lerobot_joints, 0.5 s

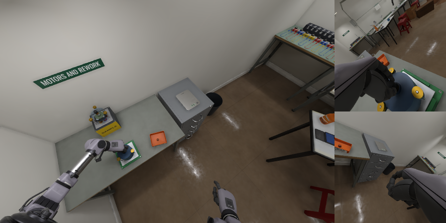R joints -44 -8 134 -2 -53 -7, 231 -251 246, 0 -1 -100, 100 0 0, 0, tips 32 78 94, 26 110 121, 5 41 64, -11 37 59, -27 36 54. L joints -19 36 92 73 -57 -75, 293 389 124, 0 1 -100, -50 87 1, 14, tips 15 -34 124, 22 -62 125, 5 -63 125, -12 -43 56, -28 -41 51. Torso joints 702. Base. Camera 223 21 1019, 47 15 -87, 31 -95 0
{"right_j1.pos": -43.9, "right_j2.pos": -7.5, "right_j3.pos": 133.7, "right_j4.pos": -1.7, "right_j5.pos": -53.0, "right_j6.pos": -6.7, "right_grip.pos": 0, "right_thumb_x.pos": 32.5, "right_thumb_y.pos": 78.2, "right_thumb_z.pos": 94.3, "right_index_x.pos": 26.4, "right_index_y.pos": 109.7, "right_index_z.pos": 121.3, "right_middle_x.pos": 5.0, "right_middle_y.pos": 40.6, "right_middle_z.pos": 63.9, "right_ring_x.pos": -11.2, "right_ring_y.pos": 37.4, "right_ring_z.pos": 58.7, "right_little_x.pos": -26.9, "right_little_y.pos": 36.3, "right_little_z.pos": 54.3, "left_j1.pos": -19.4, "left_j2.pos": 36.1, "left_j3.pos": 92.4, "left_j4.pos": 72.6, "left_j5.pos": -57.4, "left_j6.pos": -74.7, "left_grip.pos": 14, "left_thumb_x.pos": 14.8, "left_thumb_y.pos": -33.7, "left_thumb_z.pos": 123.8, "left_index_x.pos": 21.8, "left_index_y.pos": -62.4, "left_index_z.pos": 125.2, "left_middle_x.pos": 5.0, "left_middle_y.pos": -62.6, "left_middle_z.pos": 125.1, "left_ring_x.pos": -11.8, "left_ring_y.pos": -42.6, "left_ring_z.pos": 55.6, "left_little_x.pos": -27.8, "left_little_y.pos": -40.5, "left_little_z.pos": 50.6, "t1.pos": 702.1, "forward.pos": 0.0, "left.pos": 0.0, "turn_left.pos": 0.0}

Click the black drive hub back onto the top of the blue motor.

{"right_j1.pos": -43.9, "right_j2.pos": -7.4, "right_j3.pos": 133.8, "right_j4.pos": -1.7, "right_j5.pos": -53.0, "right_j6.pos": -6.6, "right_grip.pos": 0, "right_thumb_x.pos": 32.4, "right_thumb_y.pos": 78.1, "right_thumb_z.pos": 94.3, "right_index_x.pos": 26.8, "right_index_y.pos": 109.8, "right_index_z.pos": 121.3, "right_middle_x.pos": 5.0, "right_middle_y.pos": 40.1, "right_middle_z.pos": 64.1, "right_ring_x.pos": -11.1, "right_ring_y.pos": 37.9, "right_ring_z.pos": 58.4, "right_little_x.pos": -26.6, "right_little_y.pos": 36.3, "right_little_z.pos": 54.2, "left_j1.pos": -18.4, "left_j2.pos": 34.9, "left_j3.pos": 90.2, "left_j4.pos": 72.5, "left_j5.pos": -57.5, "left_j6.pos": -76.6, "left_grip.pos": 0, "left_thumb_x.pos": 19.8, "left_thumb_y.pos": -67.6, "left_thumb_z.pos": 108.1, "left_index_x.pos": 19.9, "left_index_y.pos": -42.8, "left_index_z.pos": 117.3, "left_middle_x.pos": 5.0, "left_middle_y.pos": -44.8, "left_middle_z.pos": 116.4, "left_ring_x.pos": -11.6, "left_ring_y.pos": -42.6, "left_ring_z.pos": 55.6, "left_little_x.pos": -27.5, "left_little_y.pos": -40.2, "left_little_z.pos": 50.8, "t1.pos": 701.9, "forward.pos": 0.0, "left.pos": 0.0, "turn_left.pos": 0.0}
